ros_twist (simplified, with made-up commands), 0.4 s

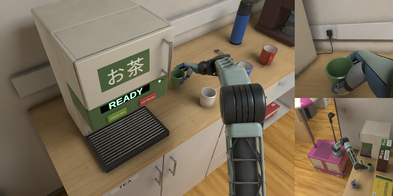R 940 -360 83, 21 69 -70, 98 -15 14, 60, tips 12 4 105, 18 77 105, 3 76 105, -10 74 102, -24 76 91. Camera 303 262 823, 58 -40 -71, -58 -82 -1

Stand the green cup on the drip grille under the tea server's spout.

twist: {linear: {x: -0.114, y: 0.159, z: 0.071}, angular: {x: -0.01, y: 0.00, z: -0.11}}
gripper: {position: 0.045}
thumb: {thumb_x: 0.000, thumb_y: 0.000, thumb_z: 0.000}
index: {index_x: 0.000, index_y: 0.000, index_z: 0.000}
middle: {middle_x: 0.000, middle_y: 0.000, middle_z: 0.000}
ring: {ring_x: 0.000, ring_y: 0.000, ring_z: 0.000}
little: {little_x: 0.000, little_y: 0.000, little_z: 0.000}
